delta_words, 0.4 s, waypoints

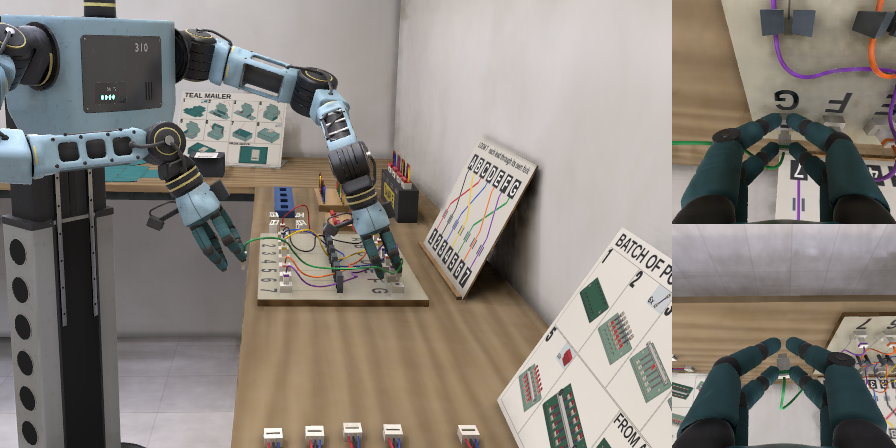R -168 375 1284, 51 86 4, -8 0 100, 4, tips 18 -10 131, 19 10 131, -19 13 132, -19 -13 132. L 116 445 1482, 37 93 -2, -9 6 99, 4, tips 18 10 131, 19 -10 131, -19 -13 132, -19 13 132. Base. Camera 509, 1 24 97, 100 -3 0

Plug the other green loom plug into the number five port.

R right 0 close 1t500501500i500499500m500463475r500537475 L down 13 tipaway 0 close 1t500500499i500500500m500537475r500463475 B500500500
